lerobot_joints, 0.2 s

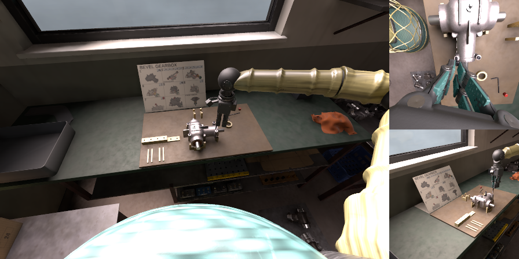R joints 100 47 75 116 93 80 -8, 659 -151 178, -1 1 -100, 97 -24 -1, 8. Torso joints 709. Base. Head -2 49. Camera 128 -5 735, 66 -2 -75, -3 -100 0
{"j1.pos": 99.7, "j2.pos": 46.7, "j3.pos": 74.9, "j4.pos": 115.7, "j5.pos": 93.1, "j6.pos": 79.7, "j7.pos": -8.3, "grip.pos": 8, "t1.pos": 709.3, "forward.pos": 0.0, "left.pos": 0.0, "turn_left.pos": 0.0, "pan.pos": -1.8, "tilt.pos": 48.8}

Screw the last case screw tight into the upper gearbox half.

{"j1.pos": 99.8, "j2.pos": 47.6, "j3.pos": 74.4, "j4.pos": 115.8, "j5.pos": 92.8, "j6.pos": 79.8, "j7.pos": -8.4, "grip.pos": 0, "t1.pos": 709.3, "forward.pos": 0.0, "left.pos": 0.0, "turn_left.pos": 0.0, "pan.pos": -1.7, "tilt.pos": 48.8}
